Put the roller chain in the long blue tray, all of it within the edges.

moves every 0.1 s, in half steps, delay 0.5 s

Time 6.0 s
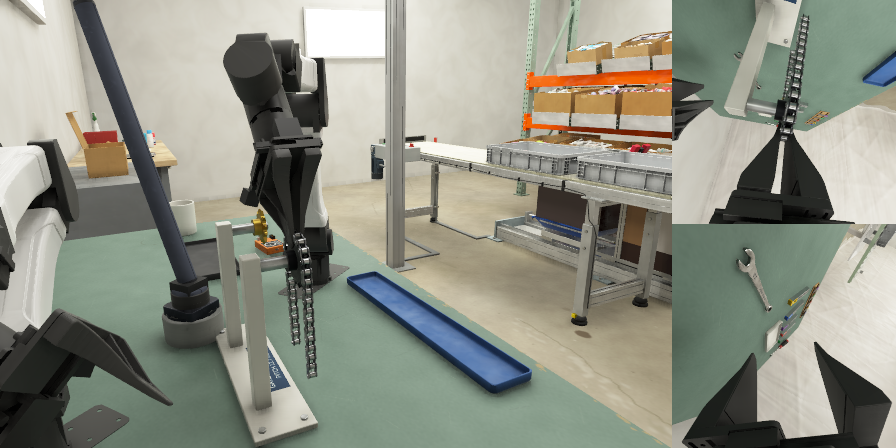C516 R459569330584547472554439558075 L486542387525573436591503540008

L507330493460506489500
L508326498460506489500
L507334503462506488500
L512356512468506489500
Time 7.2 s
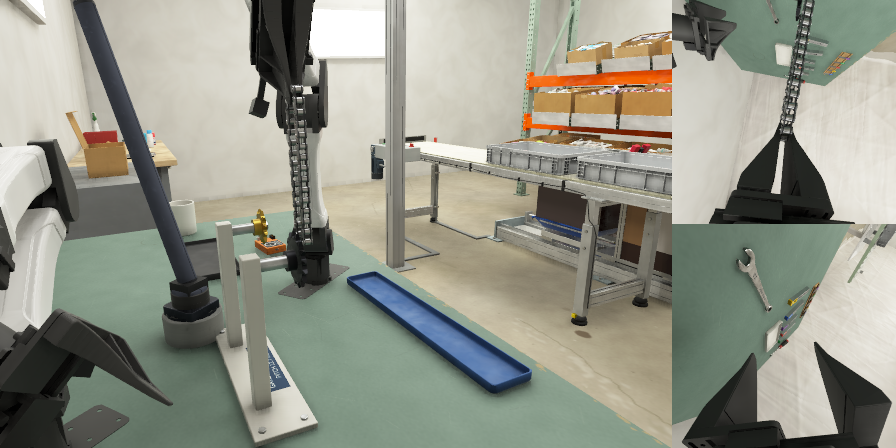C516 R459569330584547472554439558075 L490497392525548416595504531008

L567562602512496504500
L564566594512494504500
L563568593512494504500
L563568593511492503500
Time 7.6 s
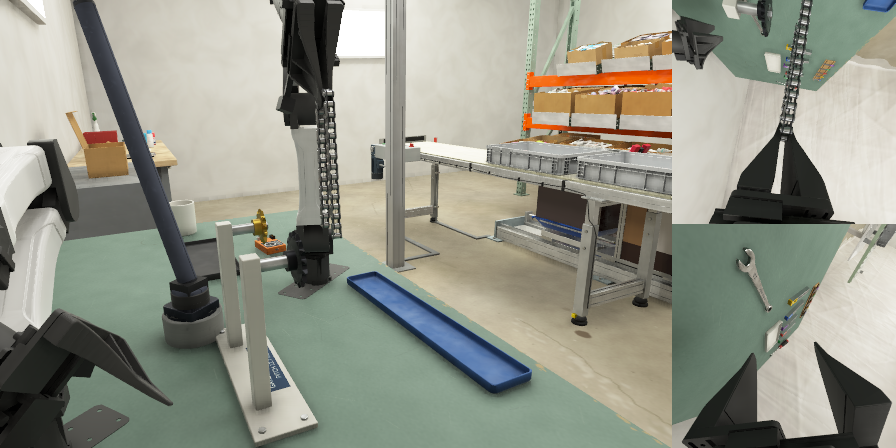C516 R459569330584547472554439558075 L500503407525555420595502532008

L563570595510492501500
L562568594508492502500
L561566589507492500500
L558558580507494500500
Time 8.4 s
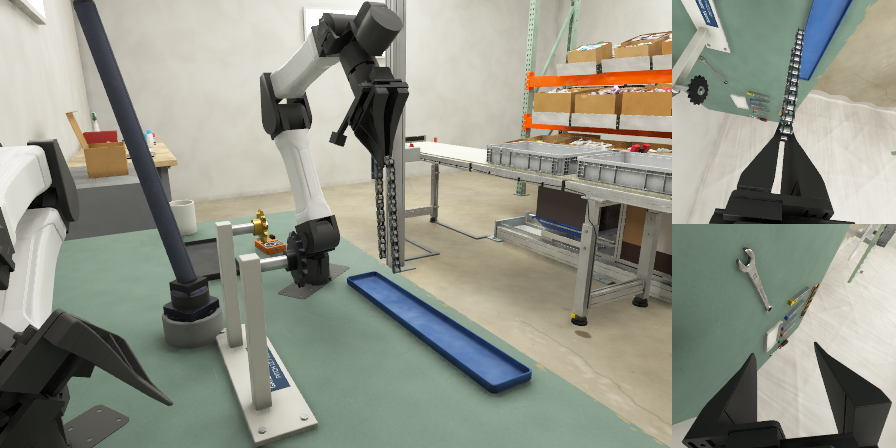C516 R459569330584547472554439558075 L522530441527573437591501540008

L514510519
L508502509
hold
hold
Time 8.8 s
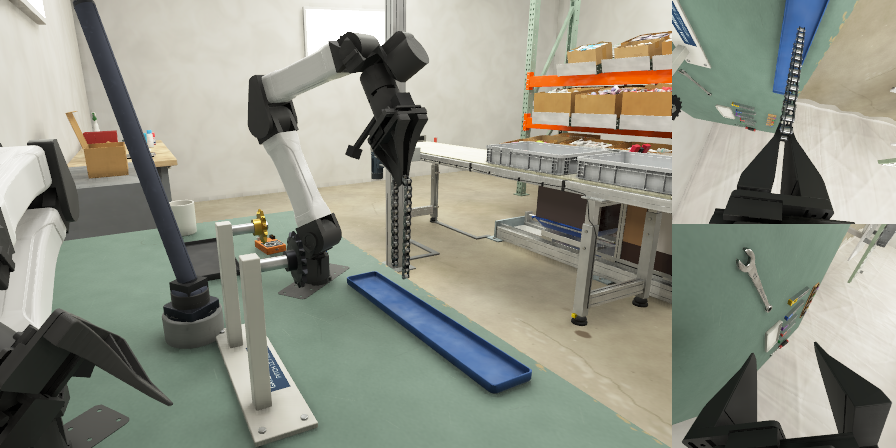C516 R459569330584547472554439558075 L530539452528576442590500544008

hold
hold
hold
hold
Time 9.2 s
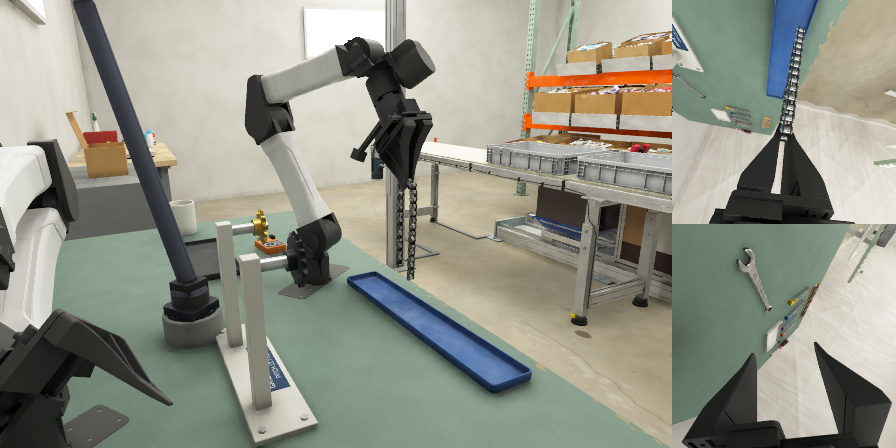C516 R459569330584547472554439558075 L532540455529577443590500545008

hold
hold
hold
hold
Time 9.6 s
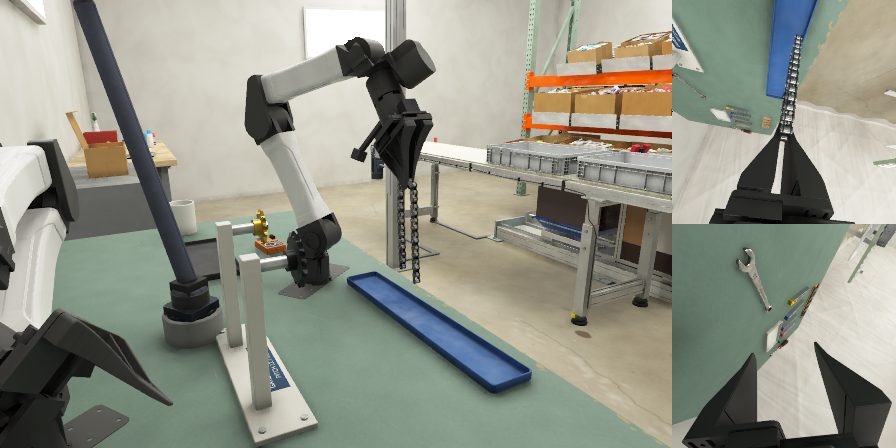C516 R459569330584547472554439558075 L532540455529577443590500545008

hold
hold
hold
hold
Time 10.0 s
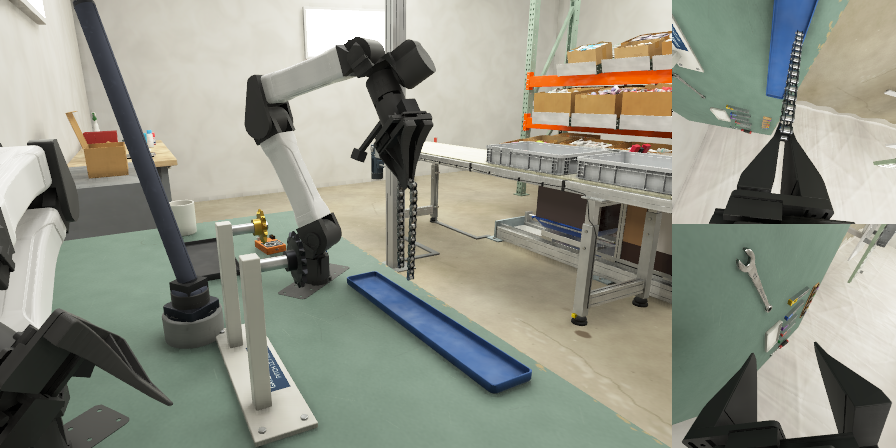C516 R459569330584547472554439558075 L532540455529577443590500545008

hold
hold
hold
hold
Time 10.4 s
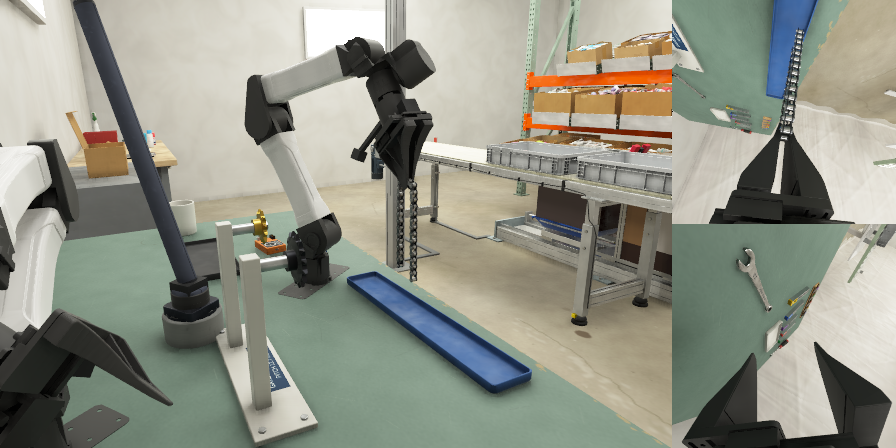C516 R459569330584547472554439558075 L532540455529577443590500545008

hold
hold
hold
hold
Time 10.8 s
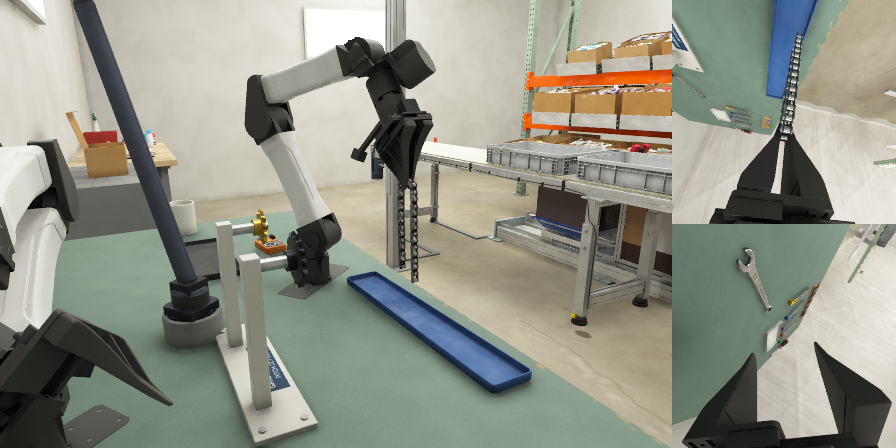C516 R459569330584547472554439558075 L532540455529577443590500545008

hold
hold
hold
hold
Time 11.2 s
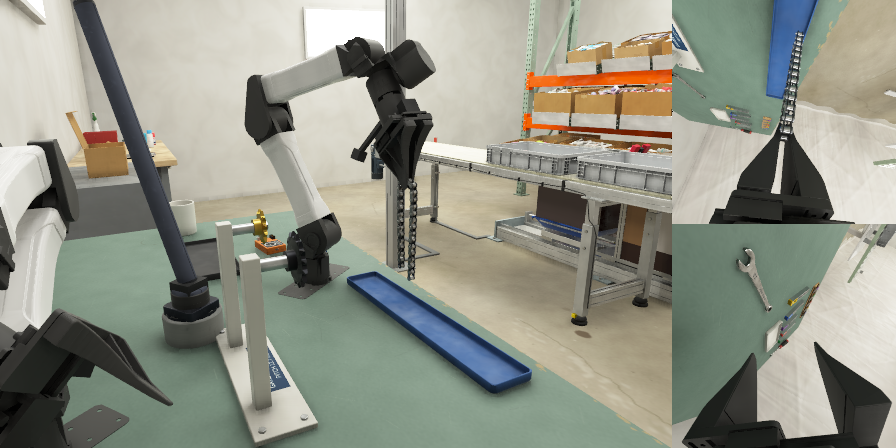C516 R459569330584547472554439558075 L532540455529577443590500545008

hold
hold
hold
hold
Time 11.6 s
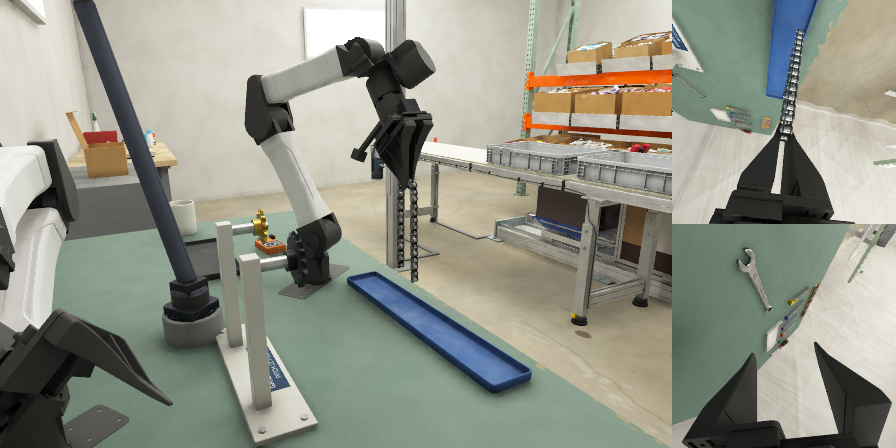C516 R459569330584547472554439558075 L532540455529577443590500545008

hold
hold
hold
hold
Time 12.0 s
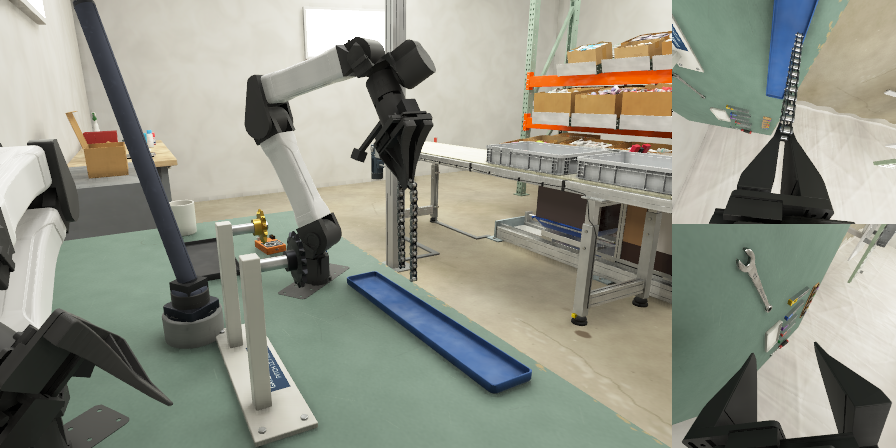C516 R459569330584547472554439558075 L532540455529577443590500545008

hold
hold
hold
hold
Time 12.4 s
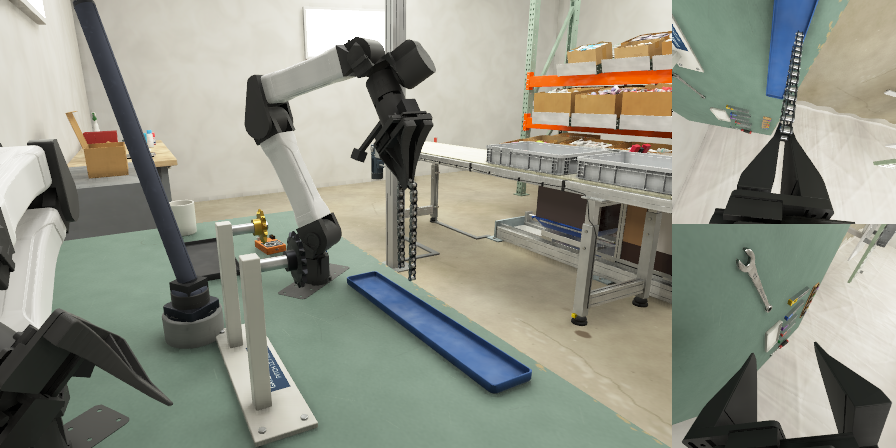C516 R459569330584547472554439558075 L532540455529577443590500545008

hold
hold
hold
hold
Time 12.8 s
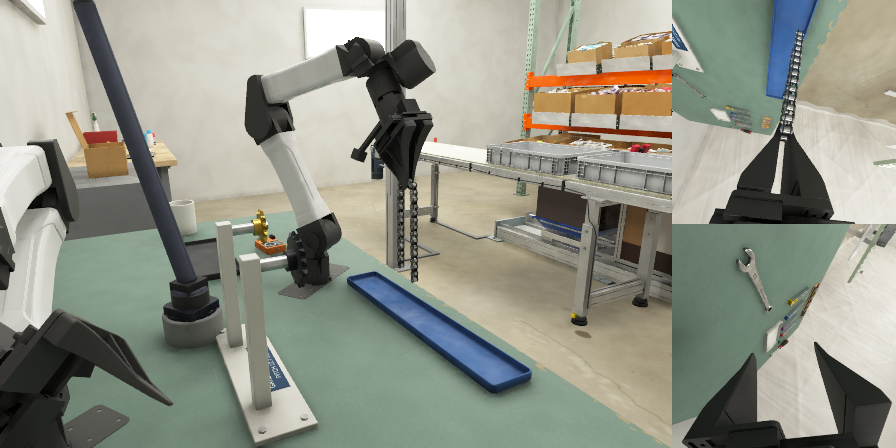C516 R459569330584547472554439558075 L532540455529577443590500545008

hold
hold
hold
hold
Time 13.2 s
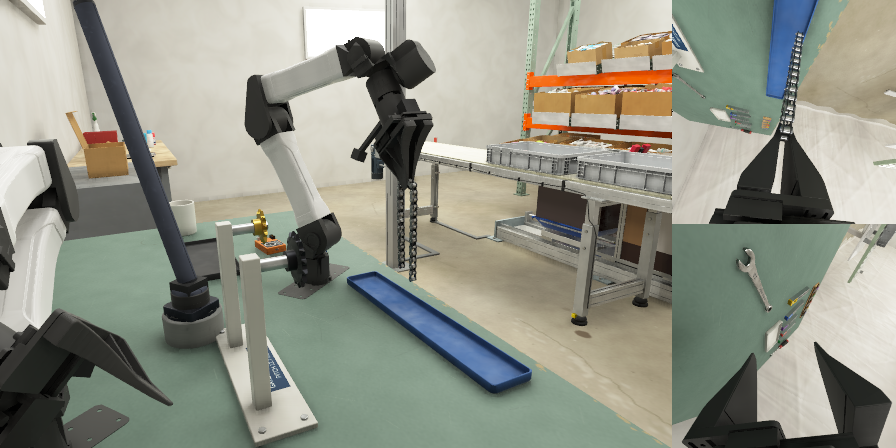C516 R459569330584547472554439558075 L532540455529577443590500545008

hold
L504510488
L507522477499504498500
L516538460499504498500
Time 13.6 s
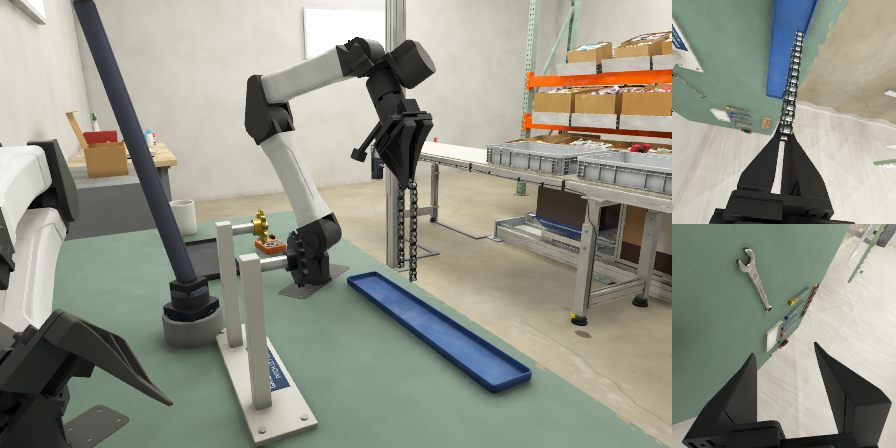C516 R459569330584547472554439558075 L532540455529577443590500545008

L524552443499504498500
L535570427497502499500
L543584413497502499500
L547590404
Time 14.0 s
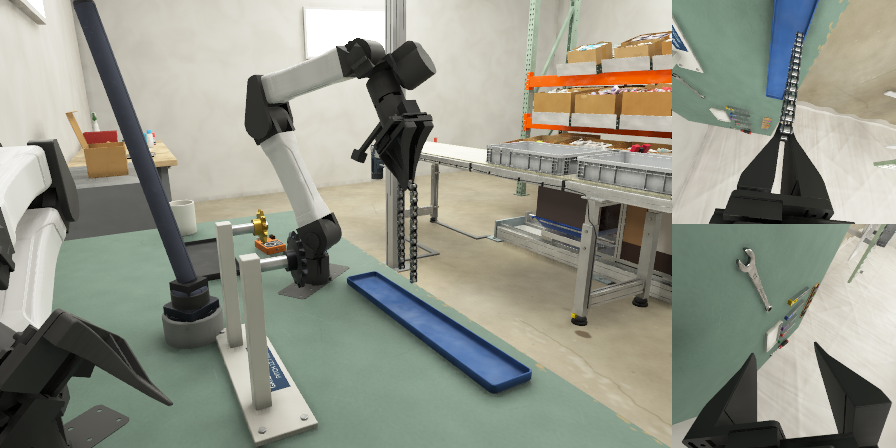C516 R459569330584547472554439558075 L532542455528577443590500544008

L545592397
L543596401
L542600404501500495500
L542602404507498484500
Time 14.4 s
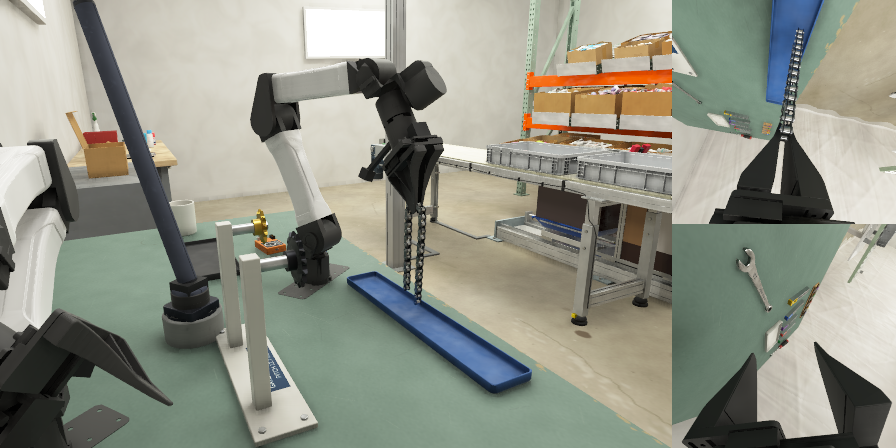C516 R459569330584547472554439558075 L536553444526578443590501543008

L541600402512498474500
L537596407519498458500
L534588418523498449500
L526580435525498449500
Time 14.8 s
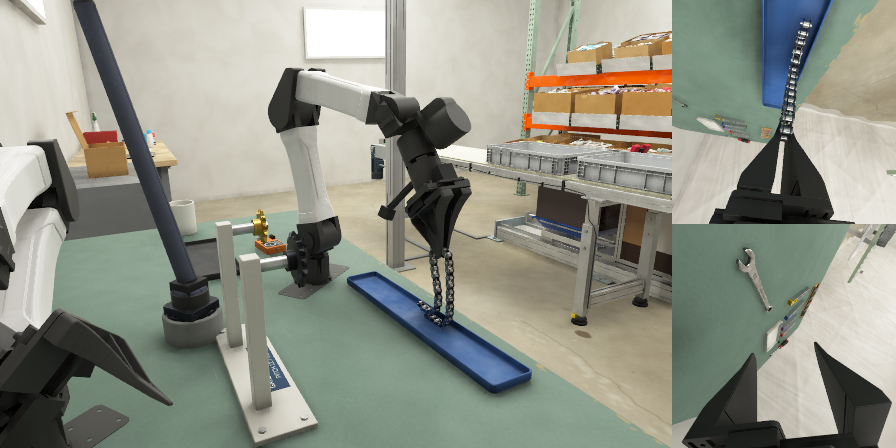C516 R459569330584547472554439558075 L544569428527577442591500542008

L522570451522498456500
L515556467518500468500
L508542479512500481500
L503528489
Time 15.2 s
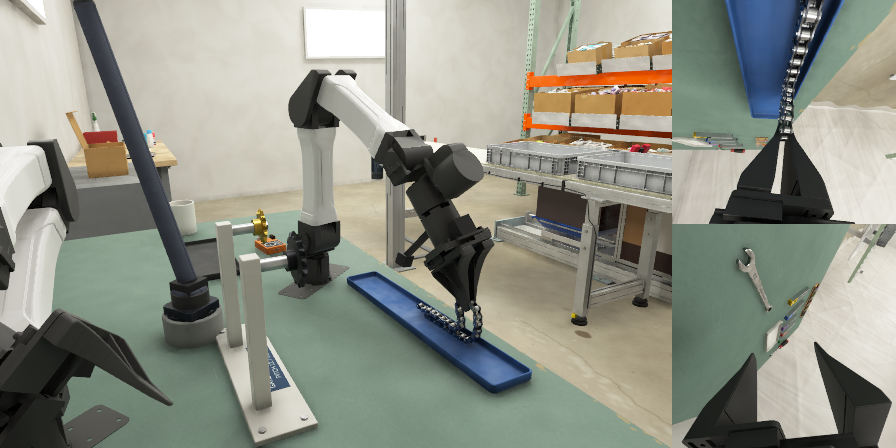C516 R459569330584547472554439558075 L551584412544574449588477542008

hold
hold
L496510493
hold
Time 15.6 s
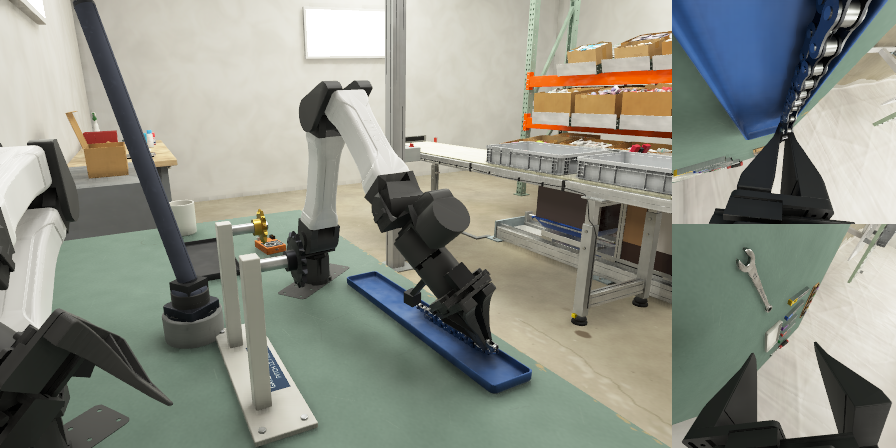C516 R458569330584547472554439558075 L554593405560568457580455540008

L497510495502504499519
hold
hold
L495510496
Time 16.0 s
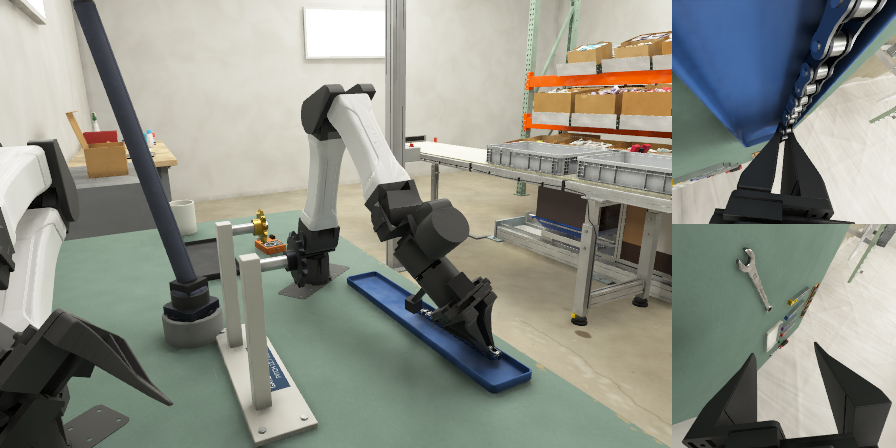C516 R459569330584547472554439558075 L555594405561568458579454540008

L495508496
L495498496
L492482498499504503500
L484456500498504508500
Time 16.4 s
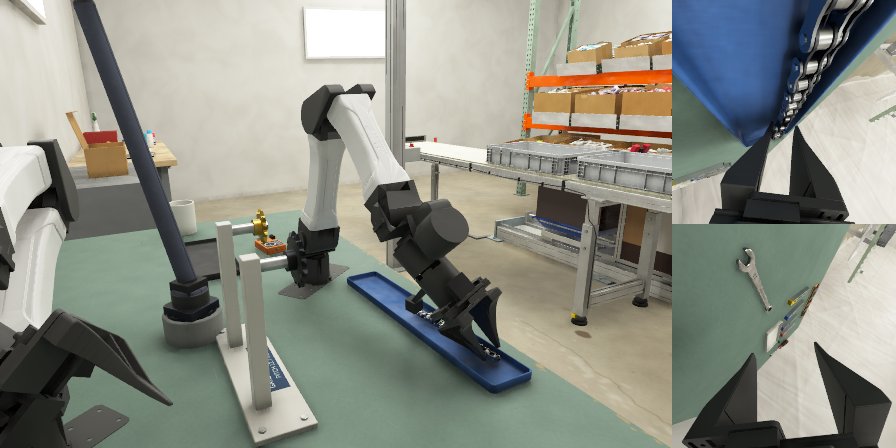C516 R459569330584547472554439558075 L555594405561567458579454540027

L475426501496504512500
L463394497487506517500
L449378493481506523500
L428380493481506530500
L412394495483506534500
L416420497485506530500
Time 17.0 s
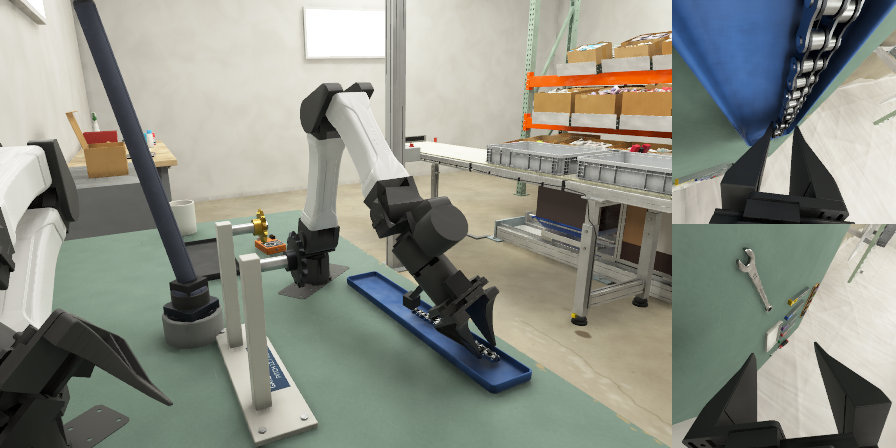C516 R458569330584547472554439558075 L552591406557571458582457538027

L431442498488506523500
L458464497
L479474496494502506500
hold
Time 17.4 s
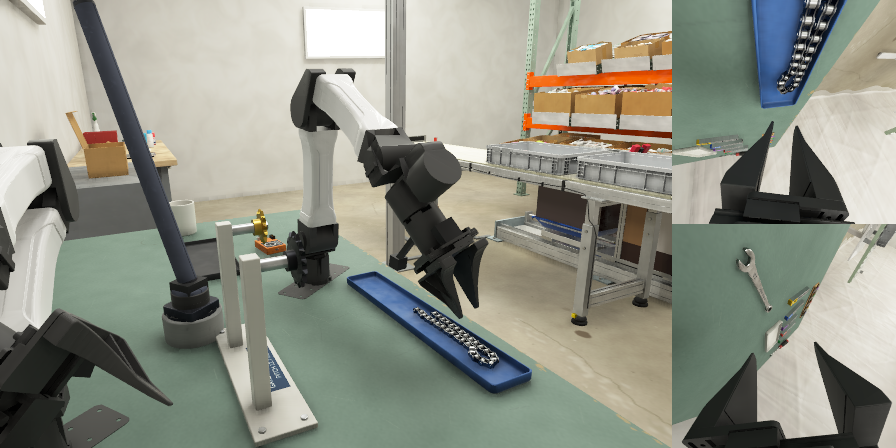C516 R459569330584547472554439558075 L542573405544575450589474539027

hold
hold
hold
hold
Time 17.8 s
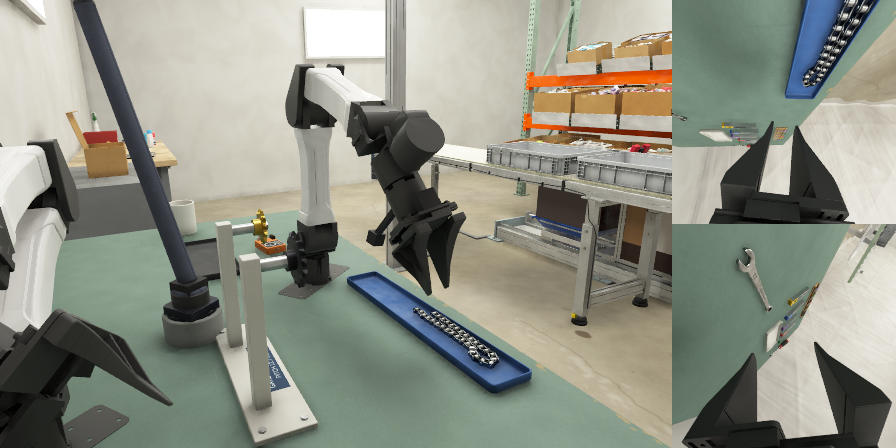C516 R459569330584547472554439558075 L534567405535577447591485537027

hold
hold
hold
hold
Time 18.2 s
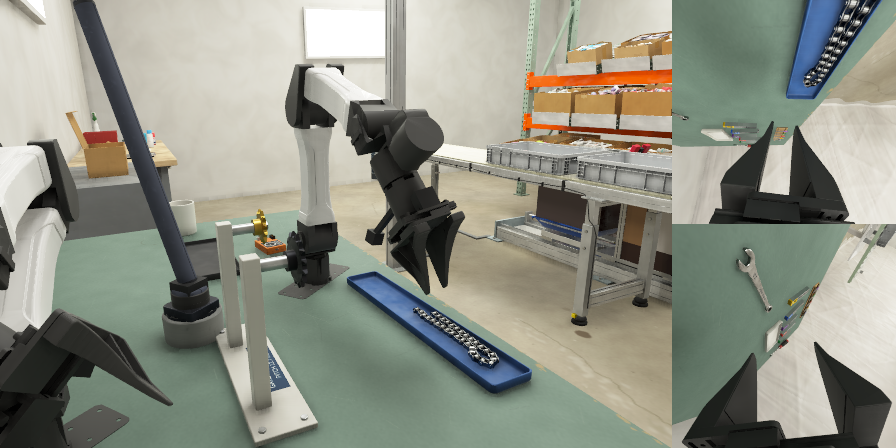C516 R459569330584547472554439558075 L534567405535577447592485537027

hold
hold
hold
hold
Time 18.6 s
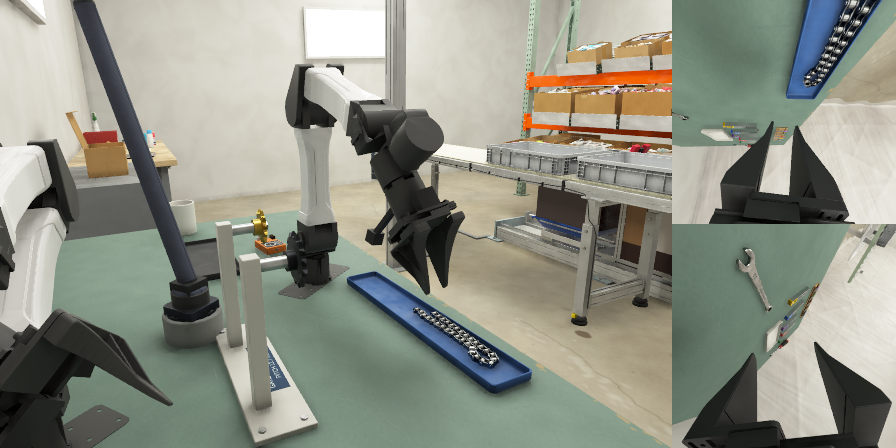C516 R459569330584547472554439558075 L534567405535577447592485537027

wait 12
L495484496
done
